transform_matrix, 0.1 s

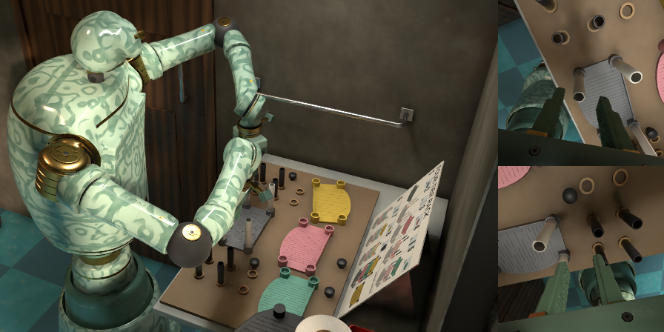R 407 -56 161, -11 2 -99, -29 -96 1, 30. L 427 172 166, 2 0 -100, 63 -78 1, 40. Base. Camera 552 -1130 1114, -8 81 -59, 99 11 2
right matrix: 0.950 -0.289 -0.114 0.407 -0.289 -0.957 0.024 -0.056 -0.116 0.010 -0.993 0.161; gripper: 0.030
left matrix: 0.776 0.630 0.016 0.427 0.630 -0.777 0.002 0.172 0.013 0.009 -1.000 0.166; gripper: 0.040
base: 0.000 0.000 0.000

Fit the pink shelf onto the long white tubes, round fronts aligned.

right matrix: 0.841 -0.520 -0.150 0.442 -0.512 -0.854 0.088 -0.054 -0.174 0.002 -0.985 0.162
left matrix: 0.863 0.505 0.014 0.437 0.505 -0.863 0.003 0.180 0.013 0.004 -1.000 0.177
